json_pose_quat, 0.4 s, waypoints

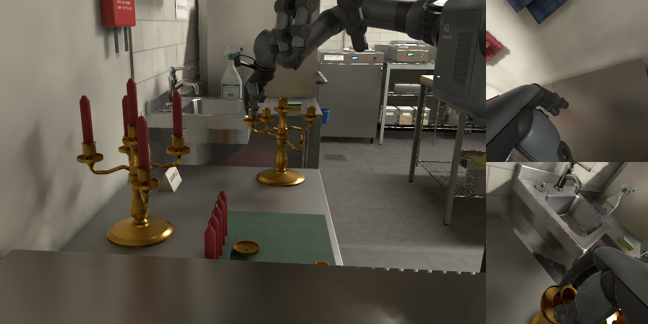R 588 -292 1028, 1 3 -100, 29 -96 -3, 20, tips 17 29 123, 25 65 124, 6 66 125, -14 42 57. L 461 490 1261, 0 0 -100, -82 -58 0, 96, tips 17 13 122, 29 -106 123, 6 -107 125, -18 -107 121. Base. Camera 510 1034 1280, 8 -95 -30, -100 -8 1
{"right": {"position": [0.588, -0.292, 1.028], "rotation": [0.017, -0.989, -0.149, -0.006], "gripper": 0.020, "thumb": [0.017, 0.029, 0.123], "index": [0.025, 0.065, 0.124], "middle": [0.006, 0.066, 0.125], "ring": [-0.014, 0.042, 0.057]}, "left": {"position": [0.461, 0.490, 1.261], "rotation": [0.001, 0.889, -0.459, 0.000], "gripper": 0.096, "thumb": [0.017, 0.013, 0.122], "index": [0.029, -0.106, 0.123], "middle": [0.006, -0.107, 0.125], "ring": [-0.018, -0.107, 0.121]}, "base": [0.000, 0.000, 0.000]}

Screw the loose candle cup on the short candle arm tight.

{"right": {"position": [0.589, -0.294, 1.028], "rotation": [0.013, -0.983, 0.186, -0.003], "gripper": 0.006, "thumb": [0.018, 0.042, 0.119], "index": [0.024, 0.060, 0.122], "middle": [0.006, 0.058, 0.122], "ring": [-0.013, 0.042, 0.058]}}
